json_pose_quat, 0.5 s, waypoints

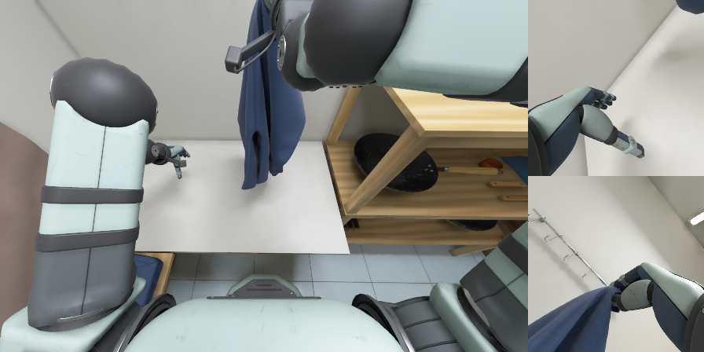R 535 -10 600, 91 11 -40, 40 7 92, 0, tips 12 31 105, 18 44 106, 3 44 107, -10 39 103. L 536 299 151, -1 0 -100, -100 0 1, 81, tips 13 10 103, 18 -89 104, 3 -89 105, -11 -90 102. Base. Head 0 54. Camera 127 0 659, 58 0 -82, 0 -100 0
{"right": {"position": [0.535, -0.010, 0.600], "rotation": [0.366, 0.548, 0.633, 0.406], "gripper": 0.000, "thumb": [0.012, 0.031, 0.105], "index": [0.018, 0.044, 0.106], "middle": [0.003, 0.044, 0.107], "ring": [-0.010, 0.039, 0.103]}, "left": {"position": [0.536, 0.299, 0.151], "rotation": [0.003, 0.707, -0.707, -0.001], "gripper": 0.081, "thumb": [0.013, 0.010, 0.103], "index": [0.018, -0.089, 0.104], "middle": [0.003, -0.089, 0.105], "ring": [-0.011, -0.090, 0.102]}, "base": [0.000, 0.000, 0.000], "head": [0.001, 0.951]}

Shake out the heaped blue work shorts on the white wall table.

{"right": {"position": [0.534, -0.009, 0.599], "thumb": [0.020, 0.074, 0.075], "index": [0.014, 0.016, 0.089], "middle": [0.005, 0.026, 0.097], "ring": [-0.010, 0.039, 0.102]}}
